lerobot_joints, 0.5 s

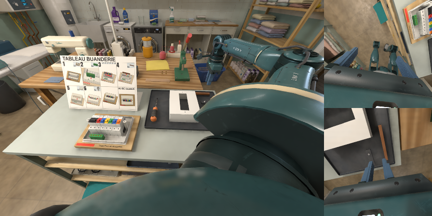R joints 70 95 -72 72 -87 89 -64, 313 -673 135, 1 2 -100, 65 -76 0, 25. L joints 119 45 -84 116 -60 104 -104, 341 161 326, 0 0 -100, 0 -100 0, 110. Torso joints 364. Base. Head -45 44. Camera 87 -58 496, 51 -51 -70, -71 -71 0
{"right_j1.pos": 69.8, "right_j2.pos": 95.4, "right_j3.pos": -71.6, "right_j4.pos": 71.7, "right_j5.pos": -86.6, "right_j6.pos": 88.6, "right_j7.pos": -64.2, "right_grip.pos": 23, "left_j1.pos": 118.5, "left_j2.pos": 45.5, "left_j3.pos": -83.7, "left_j4.pos": 116.0, "left_j5.pos": -59.5, "left_j6.pos": 104.0, "left_j7.pos": -104.4, "left_grip.pos": 100, "t1.pos": 364.1, "forward.pos": 0.0, "left.pos": 0.0, "turn_left.pos": 0.0, "pan.pos": -45.1, "tilt.pos": 44.3}

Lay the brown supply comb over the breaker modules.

{"right_j1.pos": 64.2, "right_j2.pos": 91.5, "right_j3.pos": -76.0, "right_j4.pos": 59.1, "right_j5.pos": -82.8, "right_j6.pos": 79.8, "right_j7.pos": -73.9, "right_grip.pos": 23, "left_j1.pos": 118.5, "left_j2.pos": 45.5, "left_j3.pos": -83.8, "left_j4.pos": 116.0, "left_j5.pos": -59.5, "left_j6.pos": 104.0, "left_j7.pos": -104.4, "left_grip.pos": 100, "t1.pos": 364.1, "forward.pos": 0.0, "left.pos": 0.0, "turn_left.pos": 0.0, "pan.pos": -45.1, "tilt.pos": 44.3}
